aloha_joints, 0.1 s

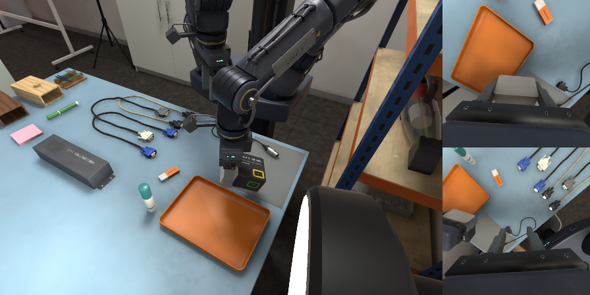R joints -51 42 -8 78 -12 76 83, 411 90 220, 3 -6 -100, -56 -83 3, 45. L joints 12 37 18 85 -33 63 -39, 531 228 106, 1 -4 -100, -85 -53 1, 75. Torso joints 456. Camera 858 428 561, -59 -40 -71, -56 83 0
[0.206, 0.654, 0.320, 1.489, -0.571, 1.097, -0.676, 0.68, -0.898, 0.727, -0.144, 1.365, -0.218, 1.329, 1.447, 0.41, 0.456]

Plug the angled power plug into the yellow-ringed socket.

[0.212, 0.682, 0.335, 1.355, -0.456, 1.108, -0.574, 0.59, -0.978, 0.821, -0.196, 1.381, -0.181, 1.250, 1.730, 0.41, 0.456]
